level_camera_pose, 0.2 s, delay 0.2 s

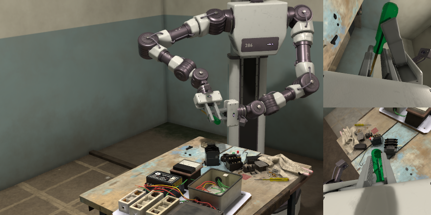R 203 599 1686, 24 64 -73, -95 0 -31, 22. L 170 595 1746, -95 -1 -32, 1 -100 0, 21. Camera 1365, -1 30 95, 100 4 0
R551650671524564427405500469022 L543649687405499468501400500021

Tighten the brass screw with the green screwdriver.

R551650672524564427405500469000 L542649687405500468500400500000
